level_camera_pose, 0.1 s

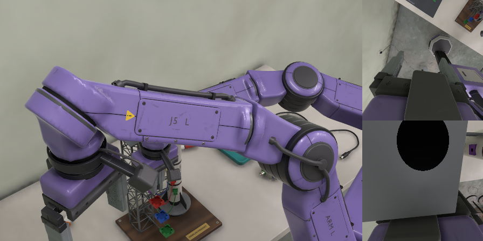R -71 907 825, -5 100 7, 78 0 63, 7. L -127 569 445, 0 100 0, 57 0 82, 94. Camera 1132, -1 65 76, 100 1 0
R482727456495600507578500563007 L468642361500600500557500582094

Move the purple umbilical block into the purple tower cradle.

R482727456495600507578500563022
